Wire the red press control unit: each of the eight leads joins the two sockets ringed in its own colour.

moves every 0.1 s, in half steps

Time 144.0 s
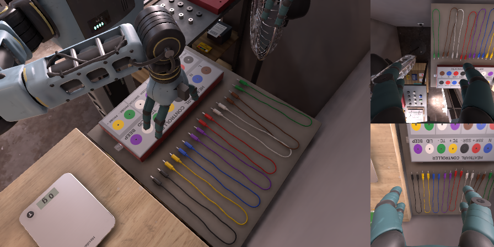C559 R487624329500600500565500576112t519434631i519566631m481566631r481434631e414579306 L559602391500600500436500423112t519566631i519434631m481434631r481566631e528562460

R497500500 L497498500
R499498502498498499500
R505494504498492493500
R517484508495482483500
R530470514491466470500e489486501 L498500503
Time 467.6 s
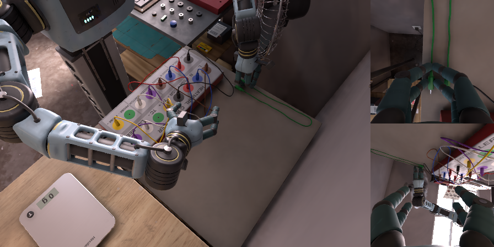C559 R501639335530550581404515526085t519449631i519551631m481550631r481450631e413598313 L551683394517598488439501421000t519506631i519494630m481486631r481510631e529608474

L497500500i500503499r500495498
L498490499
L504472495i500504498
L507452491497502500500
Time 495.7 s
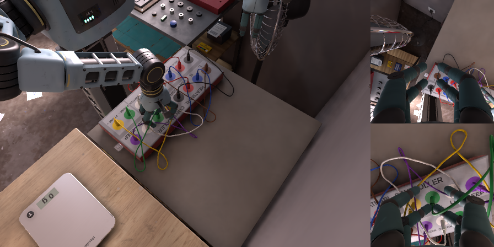C559 R473669352501600498413500451044t519470631i519530631m481508624r481492625e416574320 L544632405500600500474500404019t519517631i519483631m481483631r481517631e529590479

hold
hold
R497498500
hold
hold
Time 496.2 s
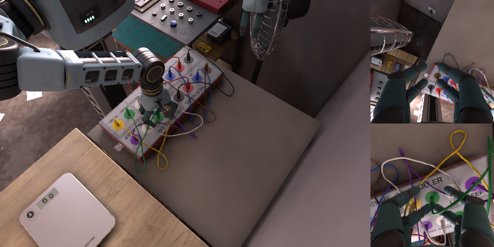C559 R473668352501600497413499451044t519470631i519530631m481508625r481492625e416573320 L544632405500600500474500404019t519517631i519483631m481483631r481517631e529590479

Rm500501499r500499499
Rm500511500r500489500
Rm500516504r500483504
Rm500520505r500480505
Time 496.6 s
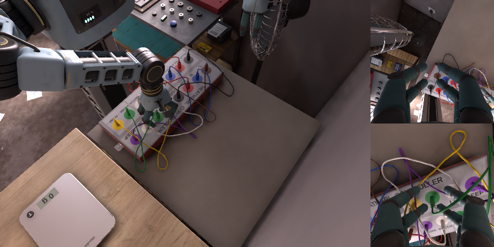C559 R473668352501600497413499451044t519470631i519530631m481519627r481481627e416573320 L544632405500600500474500404019t519517631i519483631m481483631r481517631e529590479

Rm500520504r500480504
Rm500520502r500479502
Rm500519501r500480501
Rm500514501
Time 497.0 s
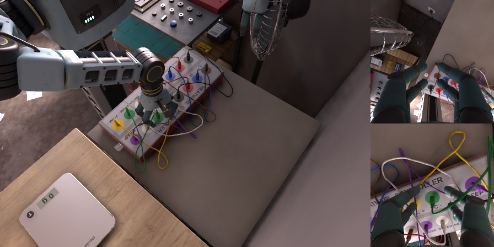C559 R473668352501600497413499451044t519470631i519530631m481542630r481458631e416573320 L544632405500600500474500404019t519517631i519483631m481483631r481517631e529590479

Rm500509501r500491500
hold
Rr500497500
hold
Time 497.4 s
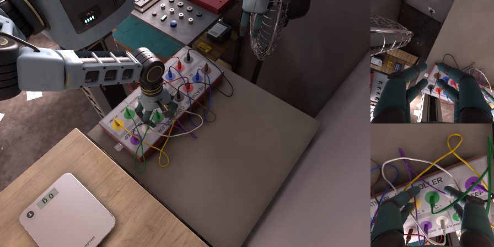C559 R473668352501600497413499451044t519470631i519530631m481548631r481453631e416573320 L544632405500600500474500404019t519517631i519483631m481483631r481517631e529590479

hold
hold
R498474499t500488500i500512500m500494500r500506500
R498444499t500480500i500521500m500502500r500498500
R497406500t500482500r500496500
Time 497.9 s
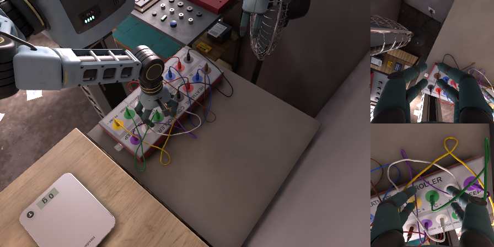C559 R473667352501600497413499451055t519464631i519535632m481546631r481455631e415572320 L544632405500600500474500404019t519517631i519483631m481483631r481517631e529590479

R496380499r500494500e458452505
R491368485i500507499e451454504
R488372464502502501500i500502499e440462498
R478400428502504501500e429484487
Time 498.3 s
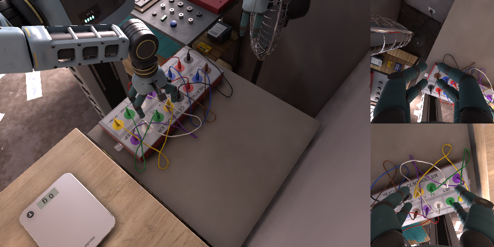C559 R472647351502600497413500451085t519450631i519551631m481550631r481450631e406564320 L544632405500600500474500404019t519517631i519483631m481483631r481517631e529590479

R468432395503506502500e423502477
R460458371503506502500e422518473
R458472361503508502500e428524475
R457478358502508501500e434526480
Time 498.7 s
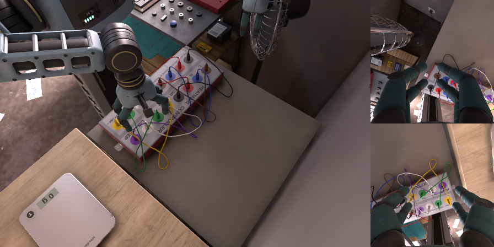C559 R467635331501600499411501454085t519449631i519551631m481550631r481449631e393566316 L544632404500600500474500404019t519517631i519483631m481483631r481517631e529590479

R458482361502508501500
R462482378
R468486400499506502500e473532486
R478492434
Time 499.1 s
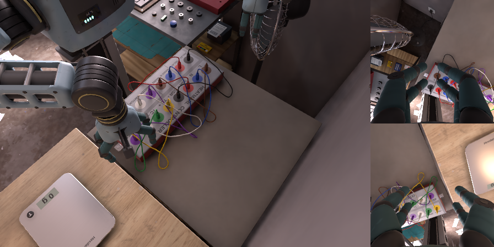C559 R461632310501600501410501457085t519449631i519551631m481550631r481449631e384570314 L544632404500600500474500404019t519517631i519483631m481483631r481517631e529590479

hold
hold
hold
hold
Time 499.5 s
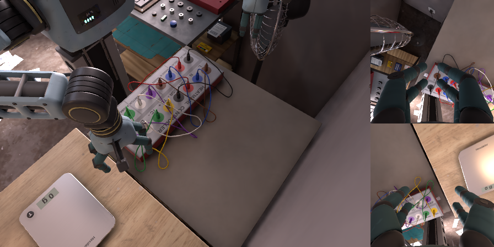C559 R460632306500600500409500458085t519449631i519551631m481550631r481449631e383572313 L544632404500600500474500404019t519517631i519483631m481483631r481517631e529590479

hold
hold
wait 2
R500500503
hold
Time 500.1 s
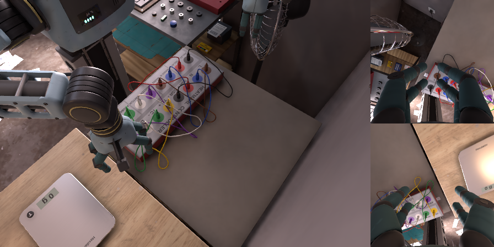C559 R460632306500600500409500458085t519449631i519551631m481550631r481449631e383572313 L544632404500600500474500404019t519517631i519483631m481483631r481517631e529590479

hold
hold
hold
hold
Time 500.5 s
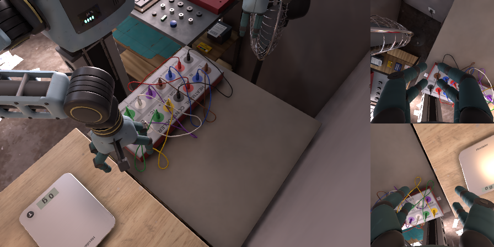C559 R460632306500600500409500458085t519449631i519551631m481550631r481449631e384572313 L544632404500600500474500404019t519517631i519483631m481483631r481517631e529590479

hold
hold
hold
hold
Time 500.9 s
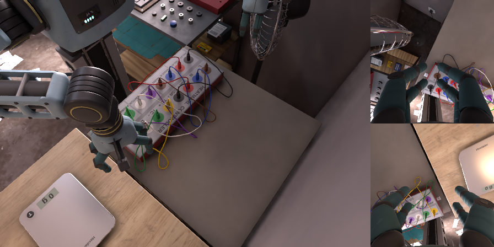C559 R460632306500600500409500458085t519449631i519551631m481550631r481449631e384572313 L544632404500600500474500404019t519517631i519483631m481483631r481517631e529590479

done
